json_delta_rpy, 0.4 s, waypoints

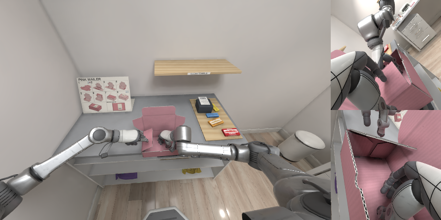R 517 -50 18, 0 1 -100, 74 68 1, 26, tips 16 32 133, 25 75 135, 7 73 135, -11 45 65. L 499 91 102, 26 -32 -91, 2 94 -33, 36, tips 13 -14 134, 16 -86 135, 7 -47 80, -11 -44 71. Base. Head -7 42. Camera 136 -8 681, 73 -9 -67, -12 -99 0

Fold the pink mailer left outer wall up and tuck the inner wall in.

{"right": {"position": {"x": -1.6, "y": -3.0, "z": -8.5}, "rotation": {"roll": -0.8, "pitch": 0.7, "yaw": 0.1}, "grip": 0.30, "thumb": {"thumb_x": -0.7, "thumb_y": -4.5, "thumb_z": 0.7}, "index": {"index_x": 0.1, "index_y": -0.5, "index_z": 0.4}, "middle": {"middle_x": 0.0, "middle_y": 2.1, "middle_z": 0.0}, "ring": {"ring_x": 0.0, "ring_y": -0.3, "ring_z": 4.1}}, "left": {"position": {"x": 16.6, "y": -11.8, "z": -21.4}, "rotation": {"roll": -1.9, "pitch": 13.3, "yaw": -4.9}, "grip": 0.37, "thumb": {"thumb_x": -0.3, "thumb_y": 0.6, "thumb_z": 0.0}, "index": {"index_x": 1.0, "index_y": -3.4, "index_z": 0.0}, "middle": {"middle_x": 0.0, "middle_y": 0.0, "middle_z": -0.4}, "ring": {"ring_x": 0.0, "ring_y": 0.0, "ring_z": 0.1}}, "base": {"forward": 0.0, "left": -0.1, "turn_left": 0.0}, "head": {"pan": 0.2, "tilt": 0.1}}
